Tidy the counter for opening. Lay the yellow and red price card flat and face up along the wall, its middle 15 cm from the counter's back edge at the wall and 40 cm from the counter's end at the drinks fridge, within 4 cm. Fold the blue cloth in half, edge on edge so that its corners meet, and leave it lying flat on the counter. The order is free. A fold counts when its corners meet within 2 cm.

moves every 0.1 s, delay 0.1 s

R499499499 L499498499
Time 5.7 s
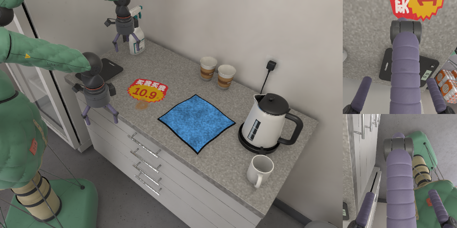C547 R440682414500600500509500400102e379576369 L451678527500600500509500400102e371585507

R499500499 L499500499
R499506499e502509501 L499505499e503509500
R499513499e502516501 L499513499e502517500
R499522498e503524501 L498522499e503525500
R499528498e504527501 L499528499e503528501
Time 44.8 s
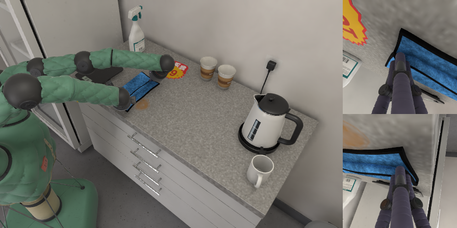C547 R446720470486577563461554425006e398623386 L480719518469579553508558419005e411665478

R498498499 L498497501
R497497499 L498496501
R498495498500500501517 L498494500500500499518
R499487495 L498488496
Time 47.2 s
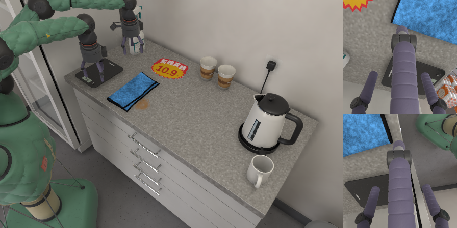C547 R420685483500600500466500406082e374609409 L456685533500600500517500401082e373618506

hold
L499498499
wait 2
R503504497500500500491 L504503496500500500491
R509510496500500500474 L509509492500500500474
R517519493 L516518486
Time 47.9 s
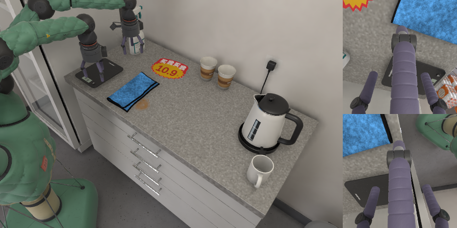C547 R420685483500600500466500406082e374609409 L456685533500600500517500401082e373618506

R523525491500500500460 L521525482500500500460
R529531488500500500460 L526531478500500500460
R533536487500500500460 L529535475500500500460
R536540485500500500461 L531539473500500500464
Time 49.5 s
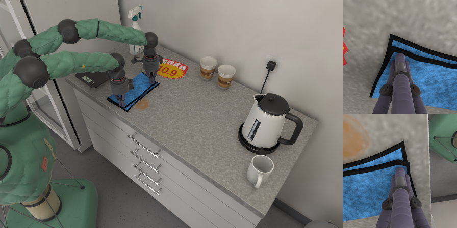C547 R445722474499600500466499406002e393628412 L479722516500600500517500401002e395641499

R500500499
R501500498 L500500498
R503499496 L502499497
R506499494 L504499496
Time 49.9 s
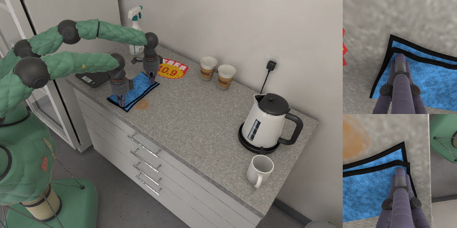C547 R446723474499600500466499406002e393628412 L480723516500600500517500401002e396642499

R508499492 L505499496
R509499492 L505499496
R509498492 L505499496
R508498492 L505498496
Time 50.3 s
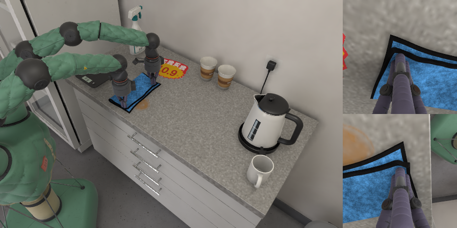C547 R448723472499600500466499406002e394629411 L481723515499600500517500401002e397643498

R507498493 L505498496
R504499495
hold
hold
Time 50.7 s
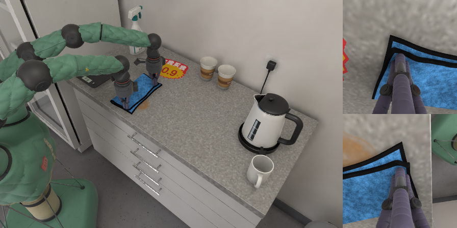C547 R451723470499600500466499406002e395629410 L483723514499600500517500401002e398645497

hold
R499494499 L499494499
R499490498500501499510 L499490499500499499510
R500489497500507499508 L500489499500494499506
R501490495501513499517 L501491499500488500509
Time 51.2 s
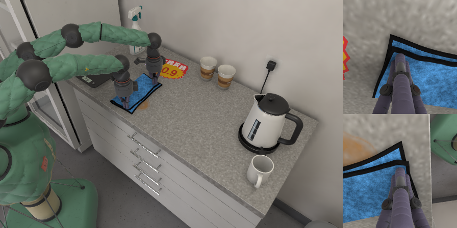C547 R451721470500600500465499406002e395629410 L483721514500600500517500402002e398645497

R502493493501518500500 L502494499500482500500
R503494492500520500525 L503496500500480500506
R503494492500520500500 L502496500501479500500
R502494493500518499500 L502495500501479500516
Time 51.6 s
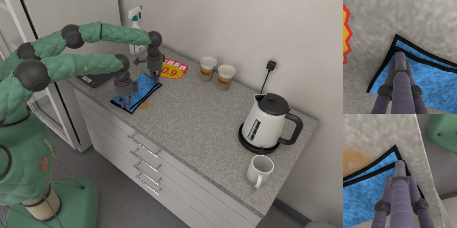C547 R452720468500600500448500415027e395627408 L484720514500600500536500407012e399645497

R501495495500513499500 L502495500500478500500
L502495500500479499504
L502496500500480499500
L502496500500483500500
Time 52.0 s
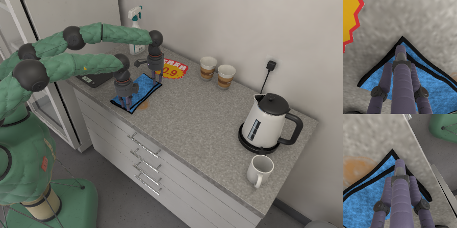C547 R452718467501600500436500423027e395627407 L486719515500600500557500418027e400647496

L501496499500488500500
hold
hold
hold
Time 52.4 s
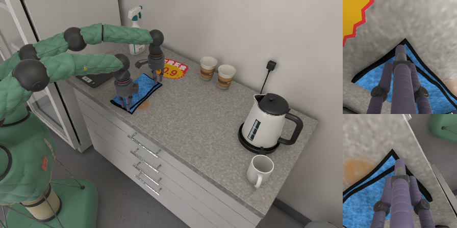C547 R452719467501600500436500423027e395627407 L486718515500600500567500426027e401648496

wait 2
R499500497500500500505 L499500498500500500504
R499502495 L500502498
R499504495 L500504498
R499505496 L500505498
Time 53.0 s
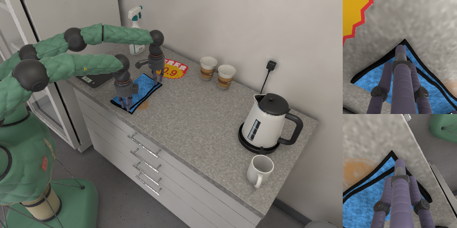C547 R452719466501600500436500423027e395627407 L487719515500600500568500426027e401649496

R498506498 L499506499
R498506499 L498507499
R498505499 L498506499
R499503499501500500490 L498503499501500500492
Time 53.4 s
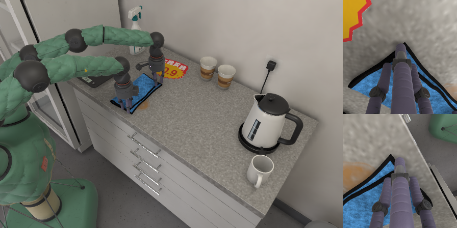C547 R452722466500600500436500423032e395627407 L487722515500600500568500426031e401650496

R500501499501500500490 L498501498
R500500500500500500490 L498500498500500500490
L498499497
R500500501500500500490 L498499498500500500490
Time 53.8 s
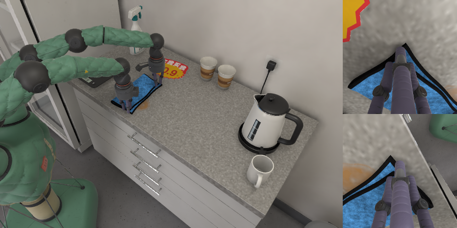C547 R452722466500600500436500423022e396628407 L487723514500600500568500426021e401650496

R500499501500500500490 L498499497500500500490
R500499500500500500490 L498499497500500499493
R500499500 L498499497500500499494
R500500500500500500490
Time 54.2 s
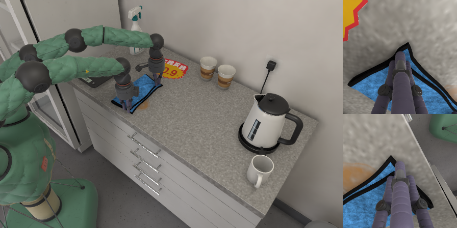C547 R453723467500600500436500423015e396628408 L486723514500600500568500426007e401650496

R500499500500500500494
R499499499500500500495
R499499499 L498499498
hold
L498499499
R499499499501500500490 L498499499
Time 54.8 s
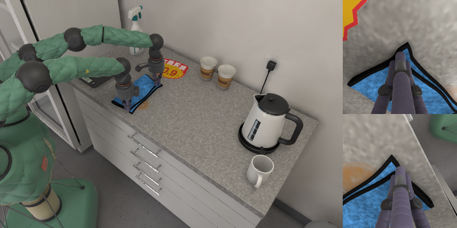C547 R453723467500600500436500423005e396629408 L486723514501600500568500426007e400649496

hold
hold
hold
R499496499 L499496499
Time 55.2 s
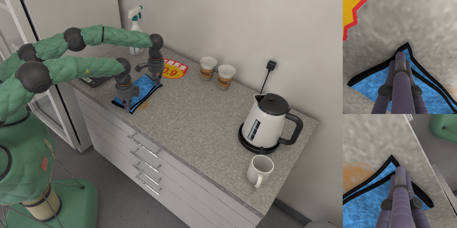C547 R453723467500600501436500423004e396629408 L486723514501600500568500426007e400648496

R499492499 L499493499
R501488498 L499488498
R502484497 L500484498
R505484495 L501483497
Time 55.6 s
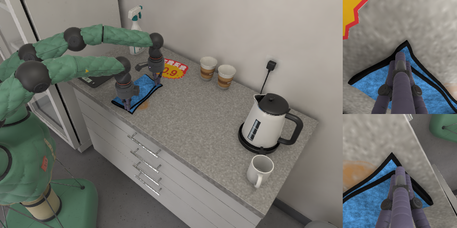C547 R453721467500600501436500423004e396628408 L486721514500600500568500426007e400648496

R507485494 L503484496
R506490494
R503494496
hold
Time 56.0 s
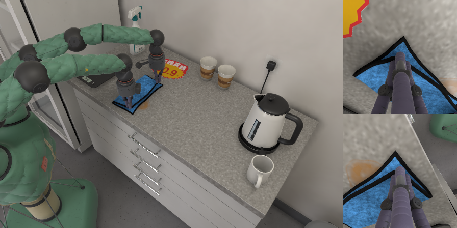C547 R455717465500600501436500423004e396627406 L487717513501600500568500426007e401648495

L498497499
hold
hold
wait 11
R502497498 L501497498
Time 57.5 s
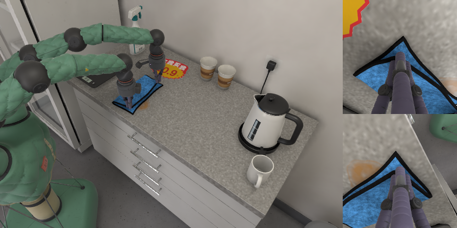C547 R455717465500600501436500423004e396627406 L487717513501600500568500426007e401648495

R505496497 L504496497
R508497496 L506497496
R509500495 L507500496
R506506496 L505505497
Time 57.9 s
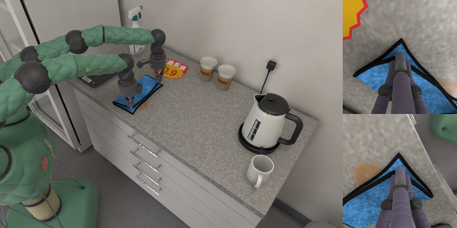C547 R457716465500600501436501423004e396628406 L489716512501600500568500426007e402650494

R503510497 L502510497
R501512498 L500511498
R500511499500500499500 L499510499
R499507499 L498506499
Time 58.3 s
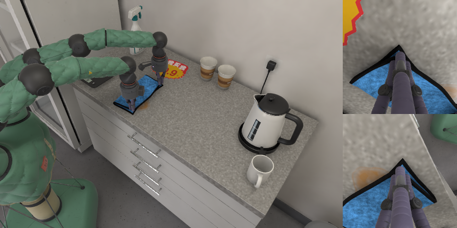C547 R459720464500600500436500423004e398630407 L491720512501600500568500426007e404654493

hold
hold
hold
hold
hold
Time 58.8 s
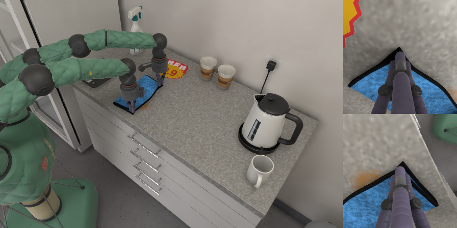C547 R459721464501600500436501423004e398631407 L491721512501600500568500426007e404654493

hold
L497499499
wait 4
R499499498500500500526 L498498498500500500524
hold
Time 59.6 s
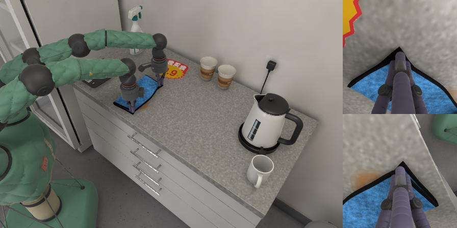C547 R459721464501600500436501423004e398631407 L490722512501600500568500426007e404654493

L499499498
R499499499
hold
L498498499
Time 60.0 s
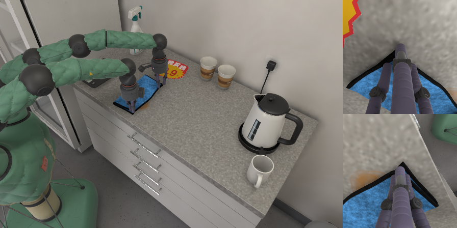C547 R459722464501600500436501423004e398631407 L490722512500600500568500426031e404655493

hold
hold
hold
hold
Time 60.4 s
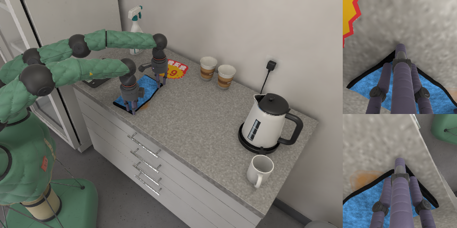C547 R459722464500600500436501423031e398631407 L490722512500600500568500426031e404655493

R499497499 L498497499
R499496499 L498496499
R499492499 L498491499
R499486499 L498484498
R499477499500500500505 L497473499501501500507
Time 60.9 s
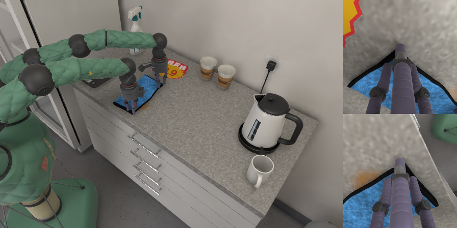C547 R459721464500600500436501423031e398630407 L490721512500600500568500426031e404654493

R497467499500499500500 L494462500501502500500
R493460499500497500517 L488455505500505500519
R485455499500495500500 L479452511500510500500
R477453500500492500532 L471454516500515500517
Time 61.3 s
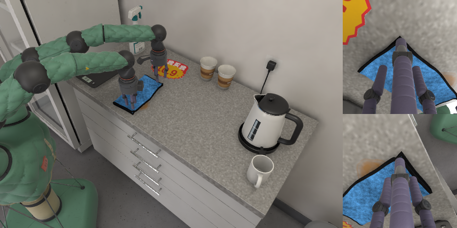C547 R458711464501600500437501422031e396627406 L489709513501600500565500424050e403650493

R470453501500489500500 L465457520500519500500
R467457500500487501524 L463460520500520501518
R468461500500488501500 L465463520500519501500
R473467500499489501511 L469468517500517501510
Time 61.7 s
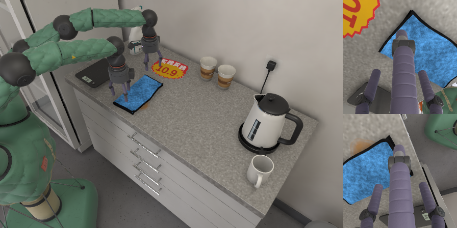C547 R449696465501600501447501415075e389618403 L478695520501600500548500412075e394636498

R478473500499491500500 L475474514500514501500
R484481499500494500500 L482482510500510500500
R490489499 L490489505
L495494501
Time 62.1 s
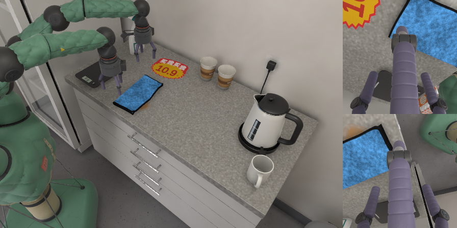C547 R442688465501600500456500410081e383612401 L471688524500600500534500406082e386627501

hold
hold
hold
R504505499500502500486
R511514500500505500460
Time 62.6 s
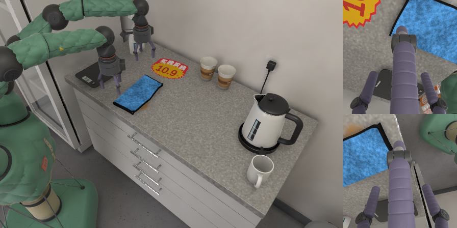C547 R441688465500600500456500410081e383611400 L470687525500600500533500406082e385626501

R520526502500508500460
R526535503500511500460
R531542504500513500500
R532546504500513500460
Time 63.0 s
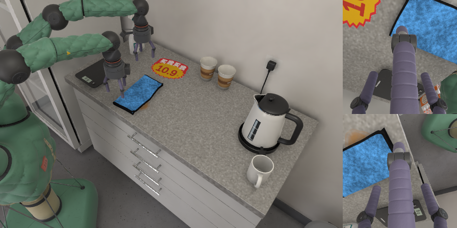C547 R447695466500600500450500414071e387616403 L470687525500600500533500406082e385626501

R528548502500511500460
R521548499500508499460
R512541497500505499500
R506532495
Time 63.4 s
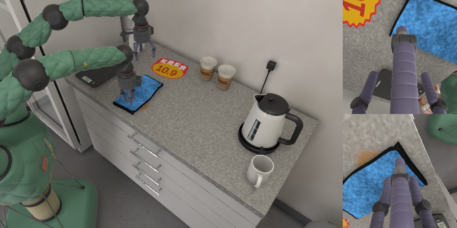C547 R457710467499600499439499421023e395628408 L470687525500600500533500406082e385626501

R502522494
R501514492
R502509490
R502505489
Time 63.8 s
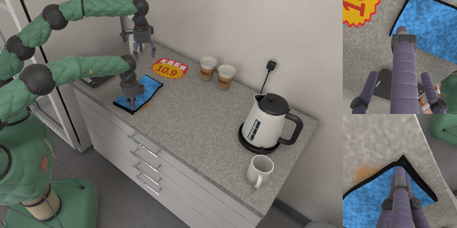C547 R459720466500600499437499422002e398631408 L470687525500600500533500406082e385626501

R502504490
R501503492
R500503495
R500503497
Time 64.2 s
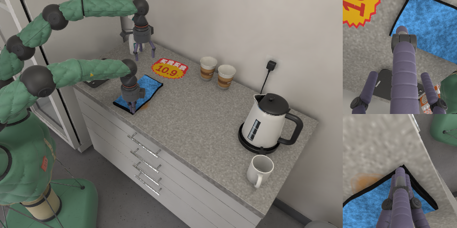C547 R460722463500600500437500422002e399631406 L470687525500600500534500406082e385626501

hold
R499499498
R499492498
R499484499
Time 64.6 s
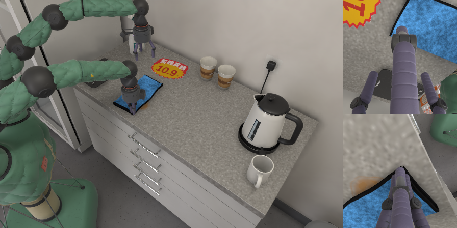C547 R460723462500600500437499422002e399632406 L470687525500600500534500406082e385626501

R498472499
R496461500501500500519
R489454501
R481451502500500500540
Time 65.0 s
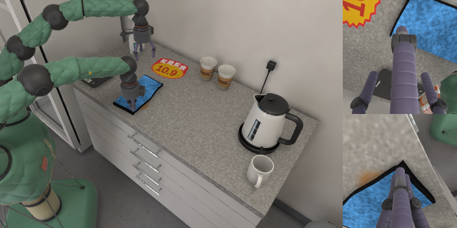C547 R460716462500600500437500422002e397629405 L470687525500600500533500406082e385626501

R472452503500500500540
R468453504500500500540
R466455504500500500540
R468459503500500500532
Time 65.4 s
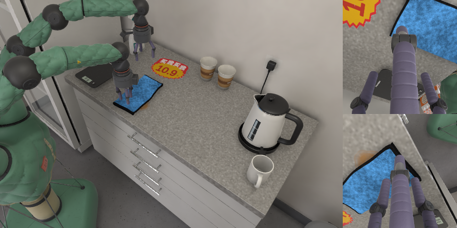C547 R452701463500600500437500422049e391620403 L470687525500600500534500406082e385626501

R472466502
R478474502
R486483501
R493491500500500501500
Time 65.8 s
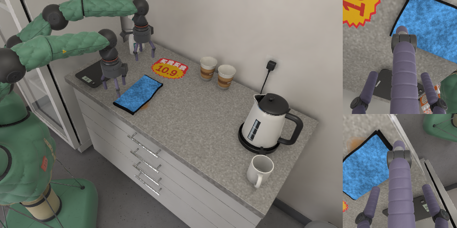C547 R443689464501600500437501422081e384612401 L470687525500600500534500406082e385627501

hold
hold
hold
hold
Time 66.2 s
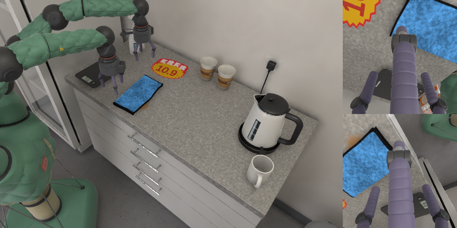C547 R442687465500600500437500422081e383612401 L470687525500600500534500406082e385627501

hold
hold
hold
hold
